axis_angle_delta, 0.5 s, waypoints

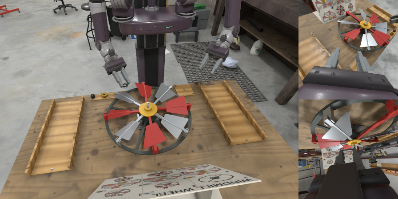R 460 -219 160, 70 37 -61, -47 88 0, 28. L 471 191 197, 50 -60 -62, -77 -64 0, 52. Base. Camera 1092 -181 672, -70 9 -71, 15 99 -2

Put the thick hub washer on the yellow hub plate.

right position: 9.2 7.7 0.0; rotation: 0.06 -0.05 1.00 9.4; gripper: 0.0
left position: 0.0 0.0 0.0; rotation: -0.85 0.18 0.49 0.3
base: 0.0 0.0 0.0
